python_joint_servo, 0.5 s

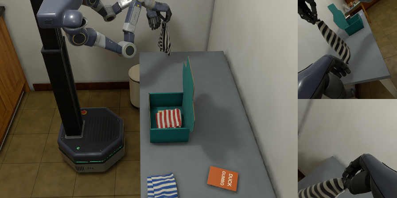R joints -21 61 -26 86 -2 -97 30, 557 94 1132, 26 6 -97, 94 21 26, 0, tips 16 44 122, 21 56 125, 4 54 124, -12 51 122, -28 53 109. L joints 57 48 -44 78 81 -99 -67, 488 292 966, 5 -17 -98, -32 93 -18, 36, tips 15 -22 124, 21 -72 125, 4 -73 125, -12 -74 122, -28 -76 109. Torso joints 610. Base. Camera 399 -1558 2044, 3 72 -69, 100 -4 0
right.servo_j([-0.368, 1.059, -0.446, 1.499, -0.040, -1.686, 0.525])
right.gripper.move(0.000)
right.move_thumb(0.016, 0.044, 0.122)
right.move_index(0.021, 0.056, 0.125)
right.move_middle(0.004, 0.054, 0.124)
right.move_ring(-0.012, 0.051, 0.122)
right.move_little(-0.028, 0.053, 0.109)
left.servo_j([1.003, 0.841, -0.762, 1.357, 1.420, -1.734, -1.176])
left.gripper.move(0.036)
left.move_thumb(0.015, -0.022, 0.124)
left.move_index(0.021, -0.072, 0.125)
left.move_middle(0.004, -0.073, 0.125)
left.move_ring(-0.012, -0.074, 0.122)
left.move_little(-0.028, -0.076, 0.109)
torso.move(0.610)
base.move(0.000, 0.000, 0.000)

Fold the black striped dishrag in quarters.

right.servo_j([-0.498, 1.106, -0.520, 1.422, -0.254, -1.900, 0.827])
right.move_thumb(0.017, 0.051, 0.120)
right.move_index(0.021, 0.049, 0.122)
right.move_middle(0.004, 0.053, 0.123)
right.move_ring(-0.012, 0.052, 0.122)
right.move_little(-0.028, 0.054, 0.109)
left.servo_j([1.010, 0.837, -0.763, 1.346, 1.416, -1.735, -1.195])
left.gripper.move(0.037)
left.move_thumb(0.015, -0.021, 0.124)
left.move_index(0.021, -0.073, 0.125)
left.move_middle(0.004, -0.072, 0.125)
left.move_ring(-0.013, -0.074, 0.122)
left.move_little(-0.028, -0.075, 0.109)
